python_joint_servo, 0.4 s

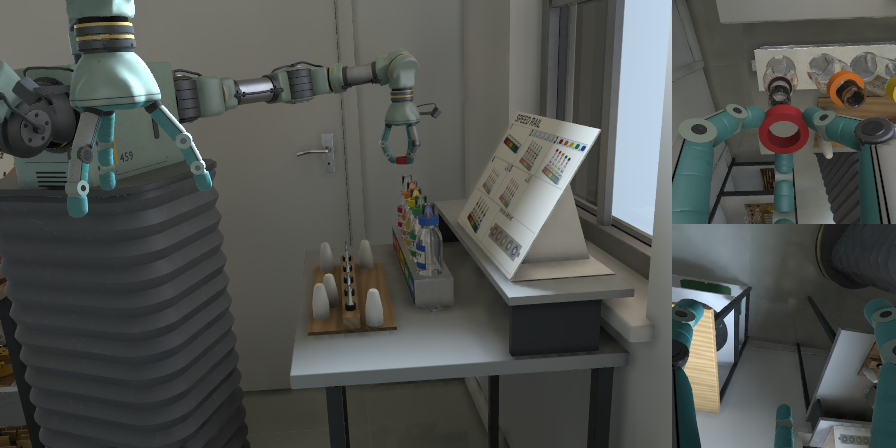R joints -14 134 15 116 -76 83 97, 378 -357 400, 0 0 -100, 0 100 0, 142, tips 0 -82 147, 71 41 147, -71 41 147. L joints 92 71 -85 64 -132 118 -88, 464 612 269, 0 -1 -100, 75 -66 0, 39, tips 0 27 146, 23 -14 146, -24 -14 146. Torso joints 448. Base. Camera 828 -875 516, -35 90 -27, 94 34 -7
right.servo_j([-0.248, 2.333, 0.266, 2.027, -1.323, 1.444, 1.694])
right.gripper.move(0.142)
right.move_thumb(0.000, -0.082, 0.147)
right.move_index(0.071, 0.041, 0.147)
right.move_middle(-0.071, 0.041, 0.147)
left.servo_j([1.605, 1.233, -1.492, 1.120, -2.300, 2.065, -1.532])
left.gripper.move(0.039)
left.move_thumb(0.000, 0.027, 0.146)
left.move_index(0.023, -0.014, 0.146)
left.move_middle(-0.024, -0.014, 0.146)
torso.move(0.448)
base.move(0.000, 0.000, 0.000)

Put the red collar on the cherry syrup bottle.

right.servo_j([-0.247, 2.332, 0.265, 2.028, -1.323, 1.444, 1.694])
left.servo_j([1.591, 1.211, -1.491, 1.056, -2.296, 2.036, -1.559])
left.gripper.move(0.024)
left.move_thumb(0.000, 0.019, 0.144)
left.move_index(0.014, -0.007, 0.143)
left.move_middle(-0.014, -0.009, 0.142)
